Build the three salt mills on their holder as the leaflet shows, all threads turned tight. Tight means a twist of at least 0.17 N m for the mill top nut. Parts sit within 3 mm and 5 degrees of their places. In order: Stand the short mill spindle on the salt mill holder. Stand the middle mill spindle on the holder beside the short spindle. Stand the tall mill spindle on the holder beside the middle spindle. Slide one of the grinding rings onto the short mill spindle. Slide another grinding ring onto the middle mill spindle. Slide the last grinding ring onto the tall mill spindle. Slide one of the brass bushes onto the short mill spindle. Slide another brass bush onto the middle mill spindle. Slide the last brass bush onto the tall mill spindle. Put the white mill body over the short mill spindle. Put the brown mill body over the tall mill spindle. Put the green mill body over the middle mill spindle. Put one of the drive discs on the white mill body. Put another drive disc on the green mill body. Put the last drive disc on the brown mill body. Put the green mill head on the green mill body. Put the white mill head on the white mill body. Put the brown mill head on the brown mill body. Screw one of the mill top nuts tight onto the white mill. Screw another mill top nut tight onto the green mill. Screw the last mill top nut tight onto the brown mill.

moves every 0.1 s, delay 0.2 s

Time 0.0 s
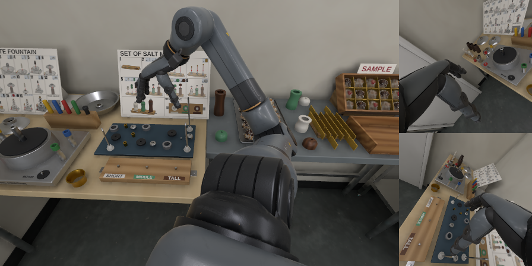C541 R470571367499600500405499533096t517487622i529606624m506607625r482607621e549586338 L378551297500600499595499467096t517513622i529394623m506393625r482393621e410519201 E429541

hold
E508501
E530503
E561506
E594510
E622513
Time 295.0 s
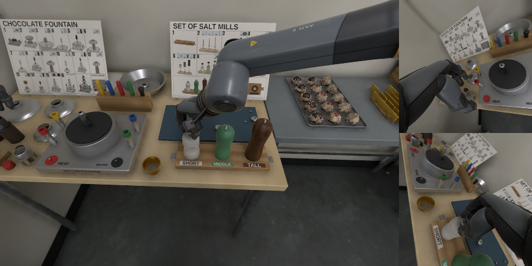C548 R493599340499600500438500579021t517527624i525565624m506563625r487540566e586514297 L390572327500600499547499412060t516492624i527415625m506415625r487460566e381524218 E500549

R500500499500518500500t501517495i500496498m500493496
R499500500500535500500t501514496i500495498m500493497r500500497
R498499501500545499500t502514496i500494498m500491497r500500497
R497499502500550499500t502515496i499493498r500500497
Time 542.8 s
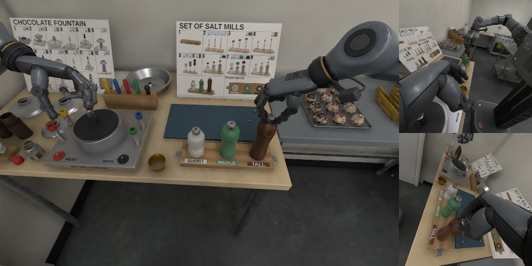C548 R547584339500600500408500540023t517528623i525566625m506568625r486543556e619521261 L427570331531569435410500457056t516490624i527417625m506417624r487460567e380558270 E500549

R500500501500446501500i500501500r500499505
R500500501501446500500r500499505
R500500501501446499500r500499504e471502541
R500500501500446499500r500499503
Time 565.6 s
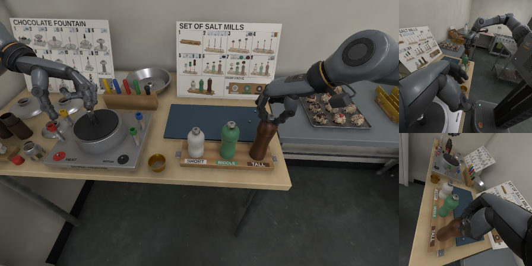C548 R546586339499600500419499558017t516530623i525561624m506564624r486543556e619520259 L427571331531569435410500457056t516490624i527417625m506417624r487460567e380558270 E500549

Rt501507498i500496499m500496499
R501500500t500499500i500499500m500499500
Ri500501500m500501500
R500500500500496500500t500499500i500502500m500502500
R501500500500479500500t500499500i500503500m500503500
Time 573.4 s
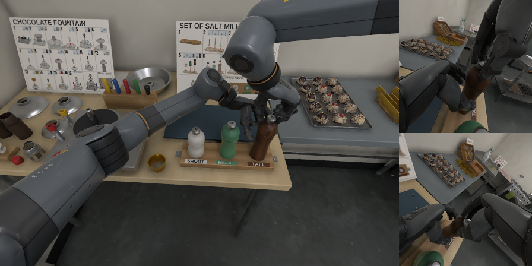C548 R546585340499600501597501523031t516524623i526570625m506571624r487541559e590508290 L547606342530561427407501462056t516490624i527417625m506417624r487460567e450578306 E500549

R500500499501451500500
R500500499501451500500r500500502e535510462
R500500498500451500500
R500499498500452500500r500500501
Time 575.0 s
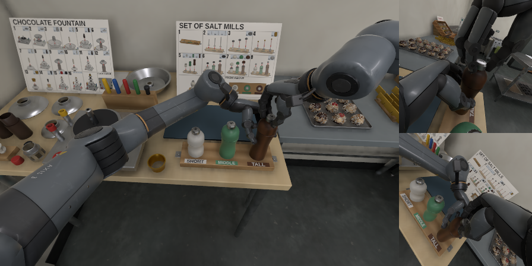C548 R546585339499600501468499595020t517528624i525564625m506565624r487540566e619520258 L548607340530561426407501462043t516484624i526425625m506425624r487460567e449578306 E500549

Rt503526490i499488496m500488495 Lt502477494i499509498m500508497r500500497
Ri499488496m500486495r500500497 Lt502473493i499512498m500510497
R500500500500501500500t502520493i499490497m500487495r500500497 Lt503471492i499516497m500513497r500500497
R500500500500514500500t502515495i499493498m500490496 Lt503473493m500512497r500500497
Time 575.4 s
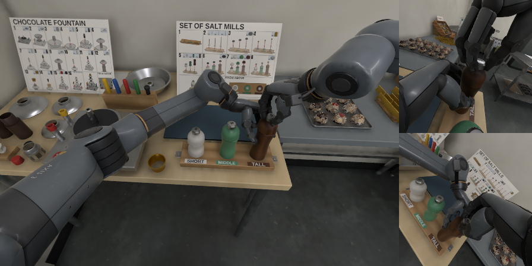C548 R546585339499600500469499595016t517532622i525563624m506566624r487540564e620520258 L548607340530561426407500462038t516481623i526425624m506428623r487460564e449578306 E500549

R499500500500531500500r500500497e489486515 Lt503475494i499515497m500510498
R499500501500542500500t503517494m500489496 Lt503477495i499513498m500509498r500500497
R499500501499547500500t504521493i499492498m500488496r500501497 Lt503479495i499510498m500507498
R499500501499549500500t504523491i499490497m500487495e468478540 Lt502482496i499509498m500506498r500499497
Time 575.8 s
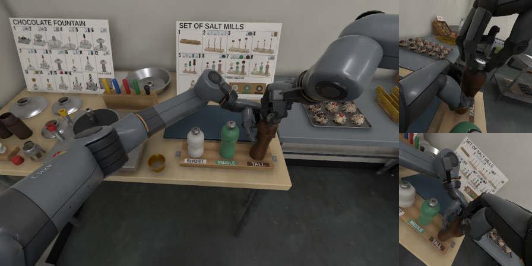C548 R546585339499600501498499600016t516532623i525562624m506566624r487540560e617517261 L548607340530561426407500462038t516482624i526426625m506429624r487460561e449578306 E500549

R499500501500550499500t504524490i499489496m500486494r500501498 Lt502484497i499508499m500505499
R500500501500550499500t504524491r500501499 Lt502485498r500499498
R500500500499550500500r500501499 Lm500504499r500499499
R500500500499550500500e465497531 Lr500499499
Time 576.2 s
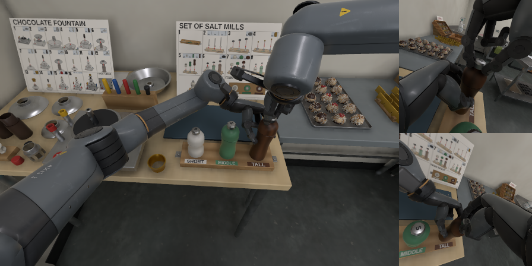C548 R546586340499600501566500576015t516532622i525561624m506566624r487541557e605509276 L548607340530561426407500462038t516482623i526426625m506429624r487459558e449579306 E500549

R500500500499550500500t505523491i499491497m500486495r500501499 Lt503486498r500499499
R500500500499550500500 Li499507498r500499499
R500500500499550500500 Lt503486498m500503499
R501501500499549500500t505521492i499493497e485511517 Lt502486498i500506499
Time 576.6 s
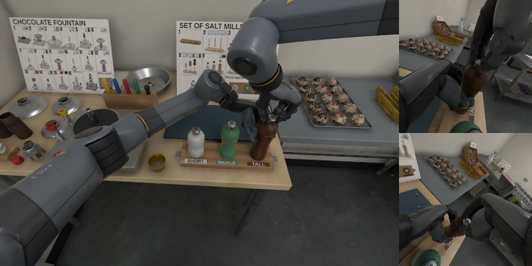C548 R547585340499600502599501511016t515532622i525561623m506566624r486542556e592507289 L548607340530561426407501462039t516483624i526427625m506429624r486458557e449578306 E500549

R501501499499549501500t504519493i500495498m500484493 Lt502485498
R499501498499538501500t501517494i500496499m500481493 Lt502483497
R498501497499518501500
Rt498509497i500497500m500482493 Lt502483497
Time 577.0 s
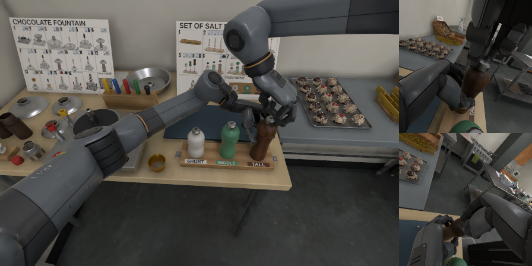C548 R547585341500600501581501442004t521541620i524555621m506567624r486543556e585512296 L547607340530561426407500462039t516484624i526428625m506430623r486457556e449579306 E500549

Rt499512495m500487495
R495501498t498509496i500498499m500490496
Rt498507498i500500499m500491497r500500501
R495500498t497496500i501506501m500497498r500499504
Rt496485503i501513503m500503500r500497507
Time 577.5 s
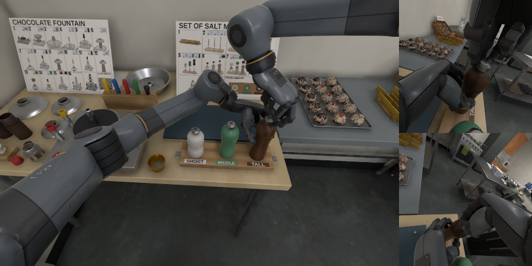C548 R548585340500600501576500435002t521542620i524555622m506565624r486543556e585514297 L547607340530561426407500462039t516485624i526429625m506431623r486457556e448579306 E500549

Rt495481503i501514502m500505500r500499506
R496500498500490500500t495482503i501510501m500504500r500500506
R499500500501475500500r500500504
R500500500501464500500t499497500r500499503e503488491 Li499507499
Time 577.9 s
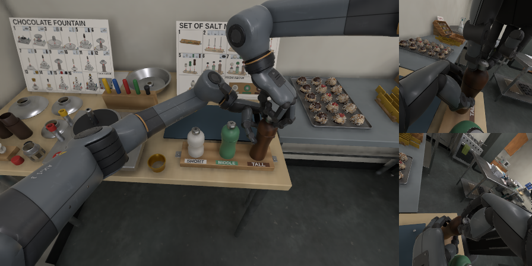C548 R547585340500600501577501436025t518527623i525568624m506570624r487541563e585514298 L548607340530561427407500462038t517483624i526427625m506430623r486457556e449579306 E500549

R500499499500461500500t500501500m500499500
R500499499500461500500m500499500
R500499499500461500500
R500499499501469500500
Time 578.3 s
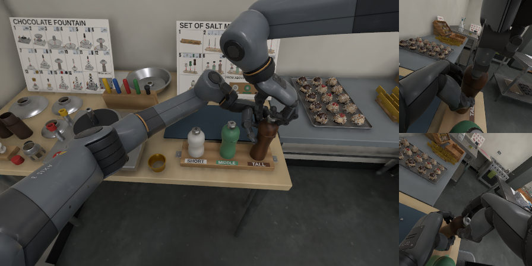C548 R546585340499600501599501484032t516522624i526571624m506571624r487540567e587510294 L548607340530561427407500462038t517483623i526426625m506429624r486457556e449578306 E500549

R500500499501485500500
hold
hold
hold
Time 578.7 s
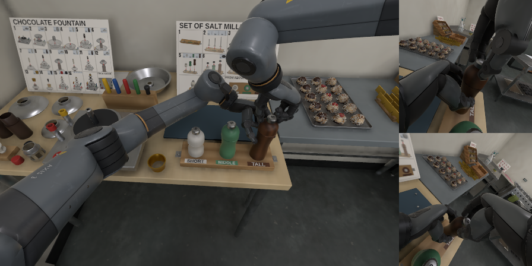C548 R546585340499600501598501520032t517523624i526571624m506571624r487540567e592508290 L548607341530561427407500462038t517483623i526426625m506429624r486457556e449578306 E500549

Rt500501500i500501500
R504500498500501499500t500505500i500495500m500494500
R506501497t500505500i499490500m500490500
R505501498t500505500m500495500
Rt500505500i500496500m500495500
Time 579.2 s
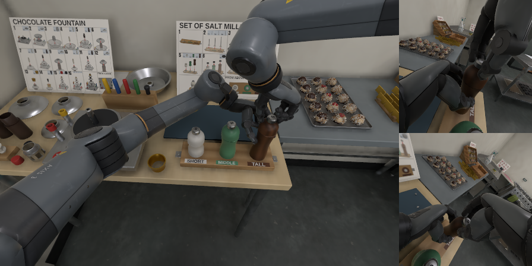C548 R547585340500600501598500519030t517524624i526570624m506570624r487540567e592508290 L548607340530561427407500462038t517483623i526426625m506429624r486457556e449578306 E500549

Rt501505499m500498499
R500501499499501500500t501515495i500495498m500493497r500500498
Rt502523492i499491497m500490495r500500497
R501501500500504500500m500489495
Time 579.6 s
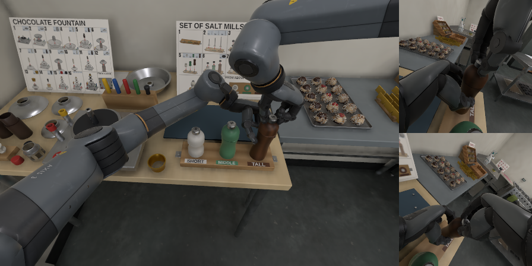C548 R548585339500600501598500519020t517527624i525562624m506563625r487540567e593508289 L548607340530561427408500462038t517482623i526426625m506429624r486457556e449578306 E500549

R501500500500522500500t502524492i499491497m500487495r500500497e489501509
R501501500500541500500t503524491i499491497m500487495r500500497
R501501500500550500500
R502501499500549501500t507521493i500494498m500489496r500500497
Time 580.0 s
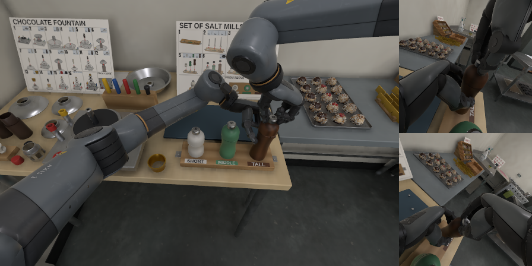C548 R548585339500600501600500504017t515529623i525561624m506563624r487540563e590508291 L548607340530561427407500462038t517482623i526426625m506429624r486457556e449579306 E500549

R502501499500532501500i500495498
Ri500497499m500487495r500501497
Rt503520494i500497499m500485494
Lt501485498i500507498
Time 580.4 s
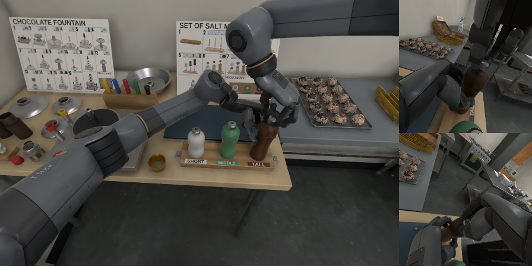C548 R548585340501600501583500444013t517531623i524557623m506564624r487540560e586513296 L548607340530561426407500462038t517483623i526427625m506429624r486457556e449578306 E500549

Rt500519494r500501499
Rt500513496i500498499m500489496
Rt500504499i500499500m500497499
Rt500499500i500501500m500501500r500499501 Lt502483497i500508498m500503499
Rt500499500i500502500 Lt502482497
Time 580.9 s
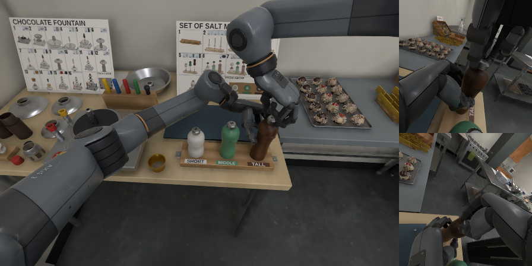C548 R548585340500600500582500443012t519532623i524556622m506564624r487542557e586513297 L548607340530561426407500462038t516483624i526427625m506430623r486457556e449579306 E500549

R500501498500496500500t500499500i500503500m500502500
R500500499500481500500t500498499i500503500m500502500e500492495
R499499499500467500500t499495500i501508501m500505500r500500502 Lm500504500
R499499498500461500500t498494500i501511502m500504500r500499505
